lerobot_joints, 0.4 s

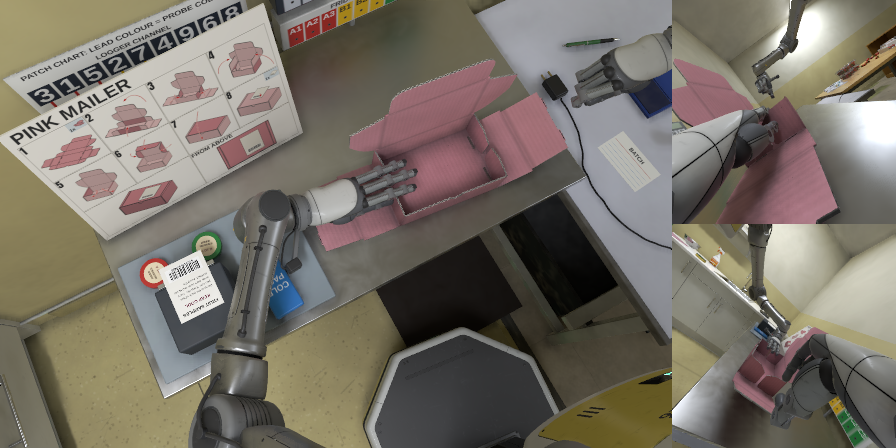R joints 35 73 -47 101 141 -51 -89, 533 -268 132, 10 46 -88, -1 89 46, 9, tips 17 32 123, 18 69 124, 7 47 80, -11 43 71. L joints 22 38 -33 88 112 -61 -81, 530 121 -15, -1 -55 -84, -1 84 -55, 37, tips 31 -106 99, 29 -153 106, 5 -166 110, -19 -158 104. Torso joints 883. Base. Camera 260 298 975, 26 -10 -96, -37 -93 0
{"right_j1.pos": 34.8, "right_j2.pos": 72.6, "right_j3.pos": -47.0, "right_j4.pos": 101.3, "right_j5.pos": 141.3, "right_j6.pos": -51.1, "right_j7.pos": -88.8, "right_grip.pos": 9, "right_thumb_x.pos": 16.6, "right_thumb_y.pos": 32.3, "right_thumb_z.pos": 122.6, "right_index_x.pos": 18.2, "right_index_y.pos": 69.0, "right_index_z.pos": 124.0, "right_middle_x.pos": 6.6, "right_middle_y.pos": 46.7, "right_middle_z.pos": 79.7, "right_ring_x.pos": -10.7, "right_ring_y.pos": 43.4, "right_ring_z.pos": 71.0, "left_j1.pos": 22.2, "left_j2.pos": 37.7, "left_j3.pos": -32.6, "left_j4.pos": 87.5, "left_j5.pos": 112.3, "left_j6.pos": -61.0, "left_j7.pos": -81.0, "left_grip.pos": 35, "left_thumb_x.pos": 31.0, "left_thumb_y.pos": -106.4, "left_thumb_z.pos": 98.6, "left_index_x.pos": 29.2, "left_index_y.pos": -153.1, "left_index_z.pos": 105.9, "left_middle_x.pos": 4.6, "left_middle_y.pos": -165.8, "left_middle_z.pos": 109.9, "left_ring_x.pos": -19.0, "left_ring_y.pos": -157.9, "left_ring_z.pos": 103.7, "t1.pos": 883.0, "forward.pos": 0.0, "left.pos": 0.0, "turn_left.pos": 0.0}

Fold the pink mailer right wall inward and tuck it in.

{"right_j1.pos": 35.3, "right_j2.pos": 70.4, "right_j3.pos": -46.6, "right_j4.pos": 92.5, "right_j5.pos": 145.5, "right_j6.pos": -60.4, "right_j7.pos": -90.0, "right_grip.pos": 9, "right_thumb_x.pos": 16.7, "right_thumb_y.pos": 32.3, "right_thumb_z.pos": 122.7, "right_index_x.pos": 18.2, "right_index_y.pos": 68.6, "right_index_z.pos": 123.9, "right_middle_x.pos": 6.5, "right_middle_y.pos": 46.8, "right_middle_z.pos": 80.0, "right_ring_x.pos": -10.7, "right_ring_y.pos": 43.3, "right_ring_z.pos": 70.4, "left_j1.pos": 22.7, "left_j2.pos": 37.5, "left_j3.pos": -34.1, "left_j4.pos": 86.5, "left_j5.pos": 110.8, "left_j6.pos": -60.7, "left_j7.pos": -79.4, "left_grip.pos": 34, "left_thumb_x.pos": 31.0, "left_thumb_y.pos": -105.7, "left_thumb_z.pos": 100.7, "left_index_x.pos": 32.2, "left_index_y.pos": -146.7, "left_index_z.pos": 112.8, "left_middle_x.pos": 4.7, "left_middle_y.pos": -165.7, "left_middle_z.pos": 109.9, "left_ring_x.pos": -25.0, "left_ring_y.pos": -144.9, "left_ring_z.pos": 116.7, "t1.pos": 883.1, "forward.pos": 0.0, "left.pos": 0.0, "turn_left.pos": 0.0}
